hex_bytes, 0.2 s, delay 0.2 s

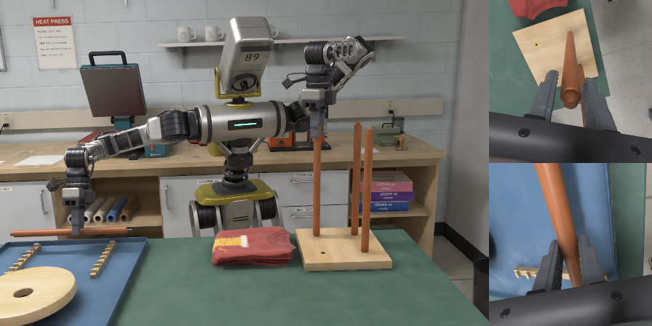R -492 488 1170, 1 94 -34, -2 34 94, 19. L 192 225 1178, 0 100 0, 50 0 87, 29. Base. Camera 553, -1 25 97, 100 3 0

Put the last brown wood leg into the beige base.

7FF7F37D3800800800FFF8037FD7FB7F07FF233BC3800800800
